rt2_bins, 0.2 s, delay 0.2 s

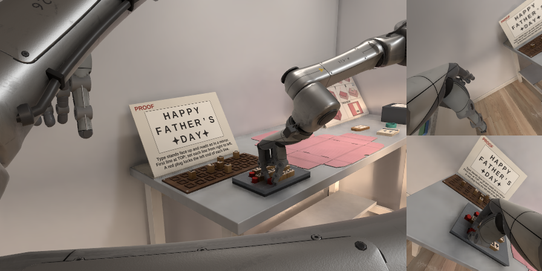R 610 -162 36, 4 -1 -100, 99 -10 4, 1, tips 17 40 133, 17 65 135, 7 49 68, -11 47 60. L 584 336 280, 0 0 -100, -100 0 0, 104, tips 9 10 133, 25 -112 135, 6 -113 135, -11 -113 131. Base. Camera 142 495 364, 72 -65 -25, -68 -73 -5

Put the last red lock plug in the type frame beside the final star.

0 128 128 129 128 128 128 247 128 127 128 128 129 129 128 128 128 128 128 128 128 128 128 128 128 128 0 128 128 128 128 128 128 128 128 128 128 128 128 128 128 128
